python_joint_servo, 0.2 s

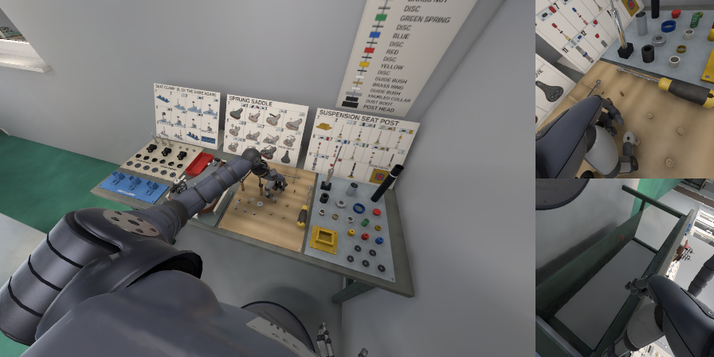R joints -50 12 -5 100 125 -31 135, 229 -164 702, 95 -2 -30, -5 98 -22, 96, tips 15 -12 123, 21 106 124, 4 106 125, -13 107 122, -28 104 102. L joints 22 36 -21 89 56 -73 0, 523 249 819, -28 -18 -94, -91 37 20, 18, tips 17 -24 107, 17 -70 108, 6 -43 74, -10 -40 66, -22 -39 60. Torso joints 739. Head 32 49. Camera 117 41 1448, 56 35 -75, 52 -85 0
right.servo_j([-0.873, 0.208, -0.088, 1.740, 2.184, -0.543, 2.352])
right.gripper.move(0.096)
right.move_thumb(0.015, -0.012, 0.123)
right.move_index(0.021, 0.106, 0.124)
right.move_middle(0.004, 0.106, 0.125)
right.move_ring(-0.013, 0.107, 0.122)
right.move_little(-0.028, 0.104, 0.102)
left.servo_j([0.376, 0.620, -0.362, 1.553, 0.973, -1.282, -0.003])
left.gripper.move(0.018)
left.move_thumb(0.017, -0.024, 0.107)
left.move_index(0.017, -0.070, 0.108)
left.move_middle(0.006, -0.043, 0.074)
left.move_ring(-0.010, -0.040, 0.066)
left.move_little(-0.022, -0.039, 0.060)
torso.move(0.739)
head.move(0.551, 0.849)

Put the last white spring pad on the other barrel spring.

left.servo_j([0.366, 0.620, -0.361, 1.542, 0.972, -1.266, -0.015])
left.move_little(-0.021, -0.039, 0.060)
